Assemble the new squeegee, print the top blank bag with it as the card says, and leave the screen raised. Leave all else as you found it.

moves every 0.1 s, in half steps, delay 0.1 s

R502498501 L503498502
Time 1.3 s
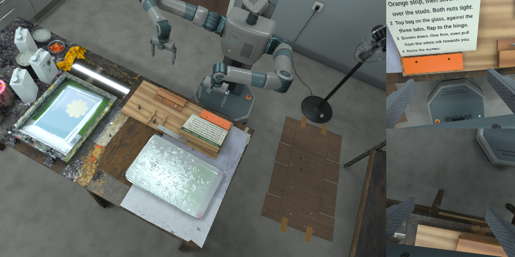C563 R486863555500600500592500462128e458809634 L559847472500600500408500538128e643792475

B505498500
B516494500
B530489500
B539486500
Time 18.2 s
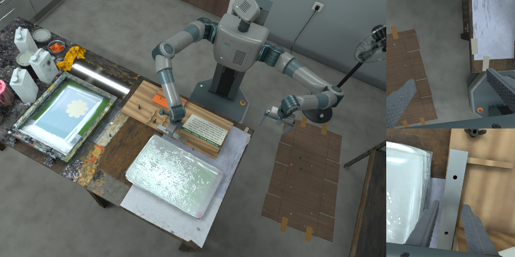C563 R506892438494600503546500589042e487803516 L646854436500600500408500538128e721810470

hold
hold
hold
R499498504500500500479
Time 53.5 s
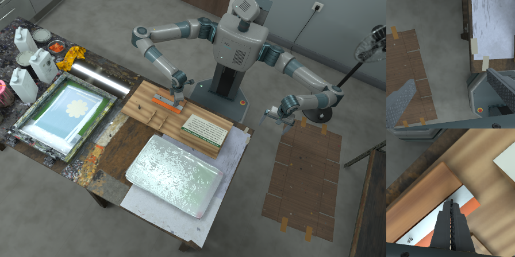C563 R510887487500600500503500400003e454811550 L646854436500600500408500538128e721810470

R499498504500594500500
R499498504500550500539
hold
hold
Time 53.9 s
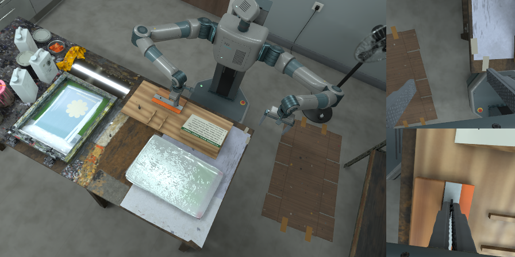C563 R510887487500600500453500412035e454810550 L646854436500600500408500538128e721810470

hold
hold
hold
R500498500500454500500e502500497
R500498500500406500500
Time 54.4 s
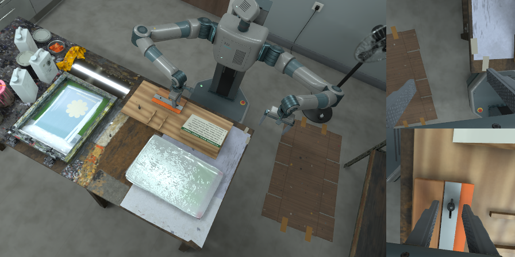C563 R510887487500600500458500409042e454810550 L646854436500600500408500538128e721810470

R499498502500372500500
R501498503500362500500e497516498
R499500504500360500500
R501498503500360500500e501510496
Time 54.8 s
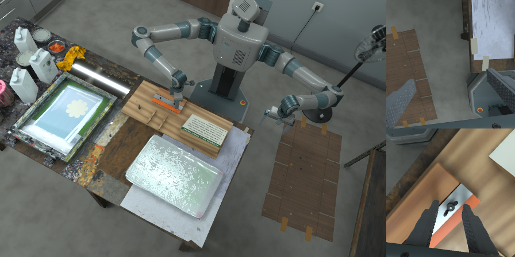C563 R510886487500600500534500406042e454812550 L646854436500600500408500538128e721810470

R501500503500360500500
R500498500500360500500
R499498502500360500500e501512496
R499498502500360500500
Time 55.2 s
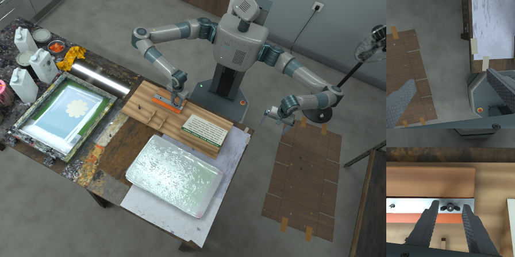C563 R510887487500600500593500462042e453815550 L646854436500600500408500538128e721810470

R501498503500360500500
R501498503500368500500
R501500503500406500500e499508497
hold
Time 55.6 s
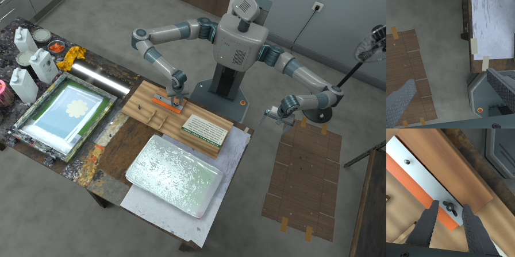C563 R510887487500600500593500537042e453817550 L646854436500600500408500538128e721810470

R499498502500484500500
hold
R500498500
R502498501500500500460
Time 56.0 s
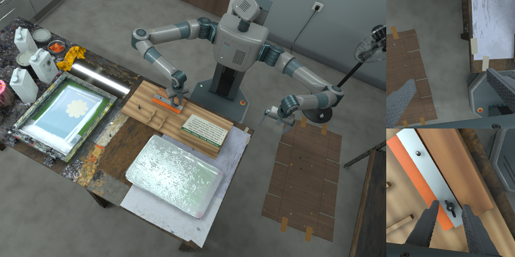C563 R510887487500600500590500543042e453816550 L646854436500600500408500538128e721810470

R501500503500500500460
R501500503500500500460
hold
R499500502500508500500
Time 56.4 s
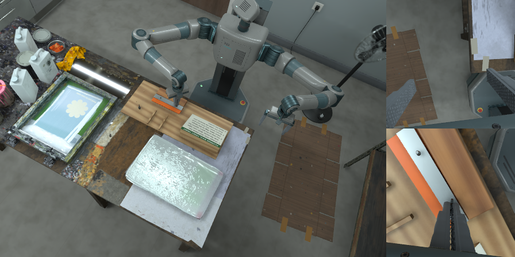C563 R510887487500600500590500543003e453816550 L646854436500600500408500538128e721810470

R499500502500546500500
R499500502500592500500
R499500502499624502500e504488498
R499500502499636502500
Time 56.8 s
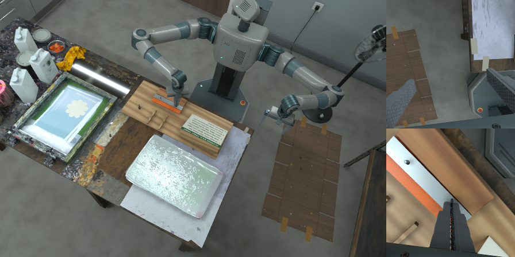C563 R510887487500600500600500502003e453816550 L646854436500600500408500538128e721810470

R499500502500640500500
R501500503500640500500e504486498
R501500503500640500500
R501500503500640500500
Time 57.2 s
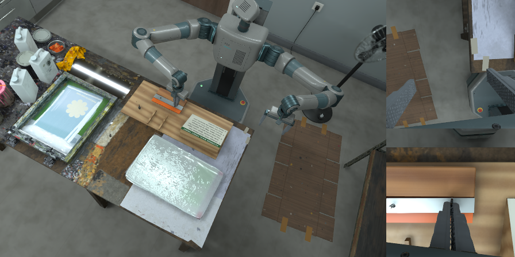C563 R510887487500600500569500428003e454813550 L646854436500600500408500538128e721810470

R501500503500640500500
R501500503500640500500e503488499
R501500503499640502500
R501498503499634502500
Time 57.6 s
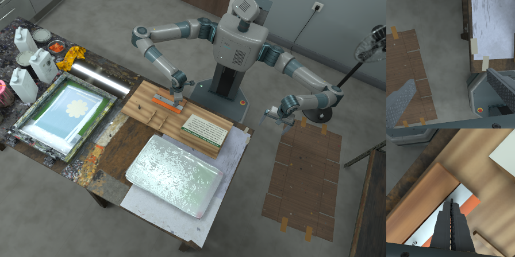C563 R510887487500600500493500400003e454811550 L646854436500600500408500538128e721810470

R501498503500594500500
R499498502500550500539
hold
hold
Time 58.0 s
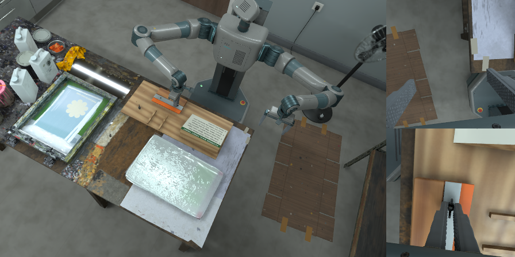C563 R510887487500600500453501412041e454810551 L646854436500600500408500538128e721810470

hold
hold
R501500503
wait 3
R499484502
R496470502500502500488
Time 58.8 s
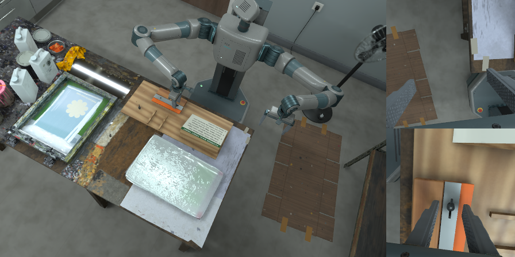C563 R510886487500600501453501412042e454810551 L646854436500600500408500538128e721810470

R478460500500510500500e499478512
R455460498500520500500
R421472495499532502500
R399486492500542500500
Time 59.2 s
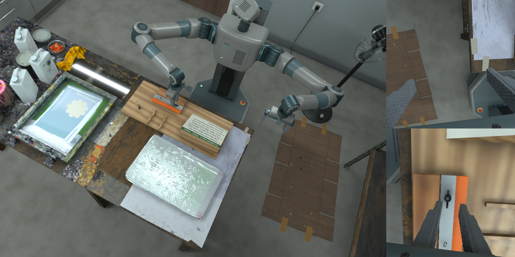C563 R504880486500600500444500417030e453807554 L646854436500600500408500538128e721810470

R385494491500548500500
R380498491500552500500
R380498491499552502500e484508535
R381498489499552502500e488506528
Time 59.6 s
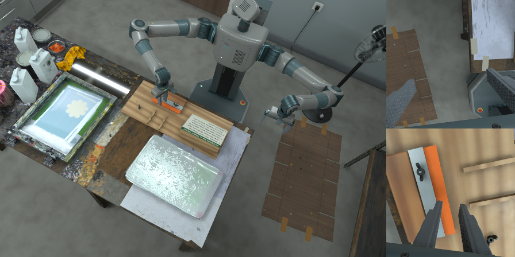C563 R484880484501600501422501437030e449809562 L646854436500600500408500538128e721810470

R381498489499552502500e491504520
R381498489499552502500
R380500491499552502500
R386500493501548503500
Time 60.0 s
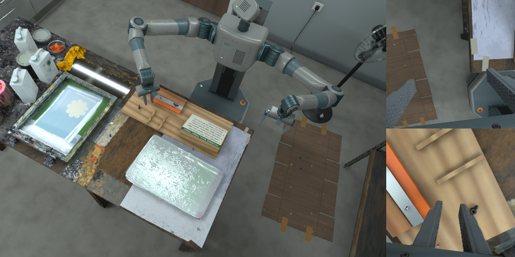C563 R463880482501600500407501464030e447810566 L646854436500600500408500538128e721810470

R420500496501534503500
R461498497
hold
hold
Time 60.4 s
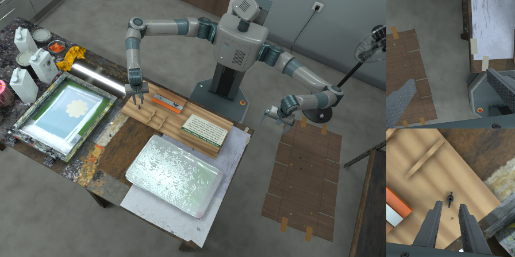C563 R453880481500600501402501478030e447811566 L646854436500600500408500538128e721810470

hold
hold
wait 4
R503524502498504499500
R504550501498506499500
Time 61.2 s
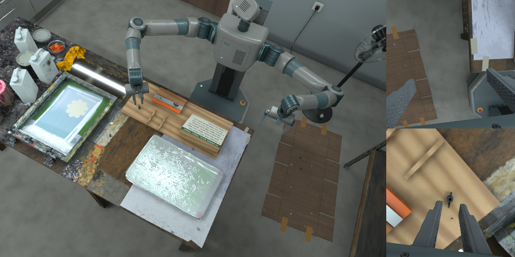C563 R453880481500600500402500478030e447811566 L646854436500600500408500538128e721810470

R503564502500506500500
R502556501
R502538501
R502522501
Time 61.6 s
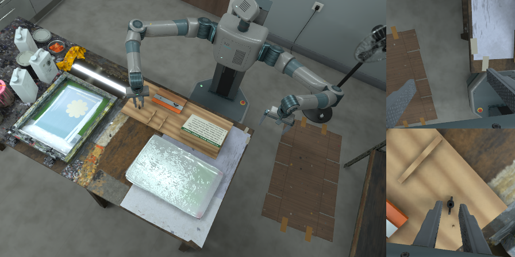C563 R453890481500600501402500481030e446816566 L646854436500600500408500538128e721810470

R502510501
R501504503500500500470
hold
hold
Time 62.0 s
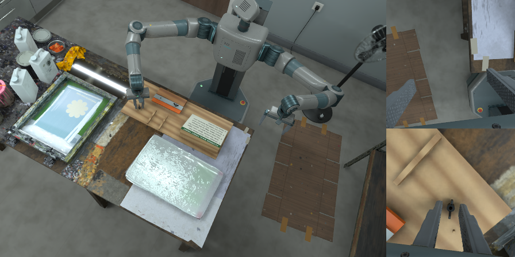C563 R453892481500600500402500481030e446817566 L646854436500600500408500538128e721810470

hold
hold
hold
hold
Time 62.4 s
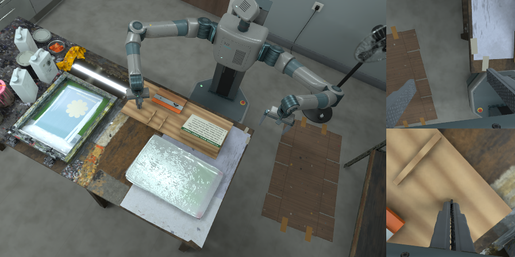C563 R453892481500600501402500481003e446817566 L646854436500600500408500538128e721810470

hold
R502496501
R502484501
R502470501500498500500e505482496
R507454505500486500500
R513448506500470500500
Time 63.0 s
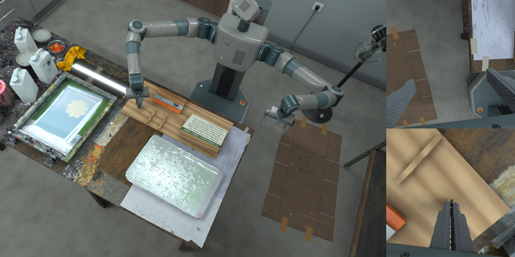C563 R454889481500600500402500479003e447814566 L646854436500600500408500538128e721810470

R524458511500442500500
R533476515500416500500
R541490518501398498500
R544496518501392498500e499502502
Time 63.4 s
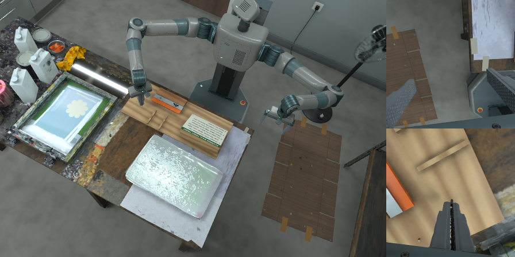C563 R459883483500600500420500440003e446813568 L646854436500600500408500538128e721810470

R544496518501392498500e500500500
R544496518500390500500e499502502
R544496518500390500500e499504502
R542496519500390500500e498506503
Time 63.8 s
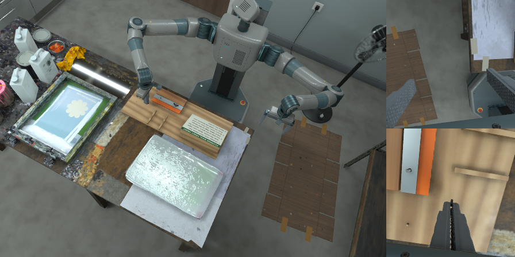C563 R466883486499600500473500404003e446813569 L646854436500600500408500538128e721810470

R542496519501392498500e499504502
R542496519501390498500e501504496
R544496518501390498500e501504496
R544496518500390500500e501504496
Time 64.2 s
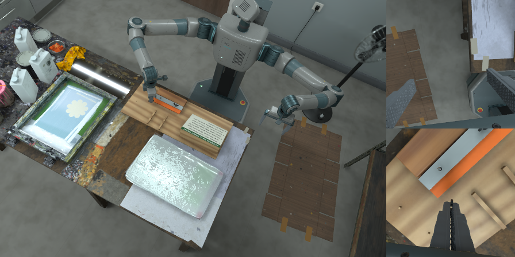C563 R473883489500600500538500407003e446814569 L646854436500600500408500538128e721810470

R544498518500390500500e501504496
R544498518500390500500
R544496518501390498500
R542496517501398498500
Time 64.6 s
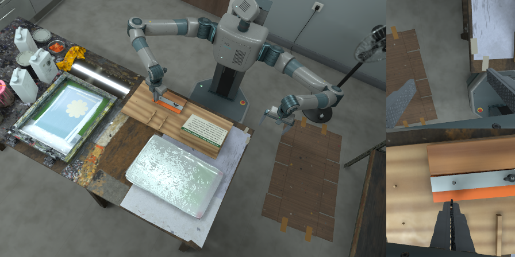C563 R481882492499600500586500450003e446814569 L646854436500600500408500538128e721810470

R530498513501428498500
R514498507500462500500
hold
R501498503
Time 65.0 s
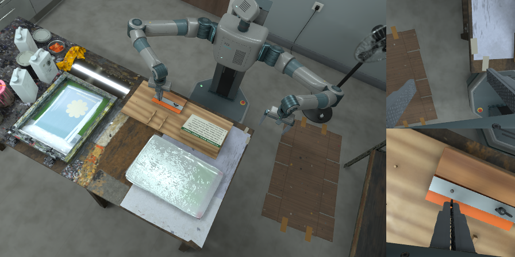C563 R484882493500600500598500480003e446815569 L646854436500600500408500538128e721810470

hold
R502498504
R503500514
R504500527
R505502535e493498524
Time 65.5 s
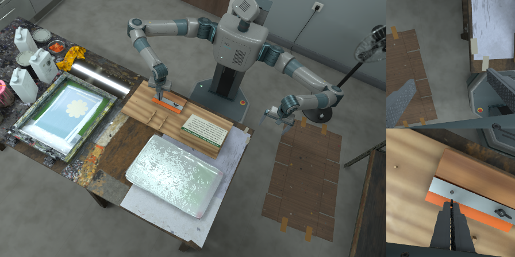C563 R485882495500600500598500480003e445816570 L646854436500600500408500538128e721810470

R506502538
R505506528
R504508515
R502510504
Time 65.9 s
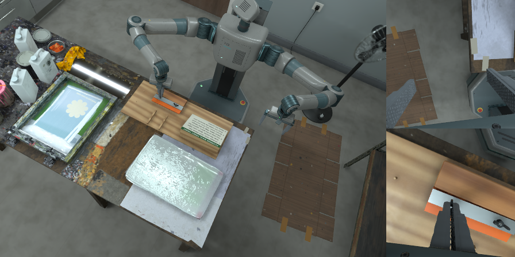C563 R486883500500600500598500480003e444815574 L646854436500600500408500538128e721810470

R502512501
R500512500
R501510503
R499506502
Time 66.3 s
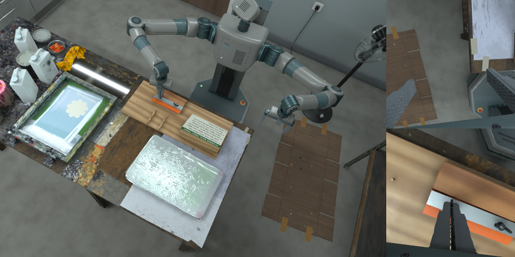C563 R486886499500600500598500480003e444817573 L646854436500600500408500538128e721810470

hold
hold
hold
hold
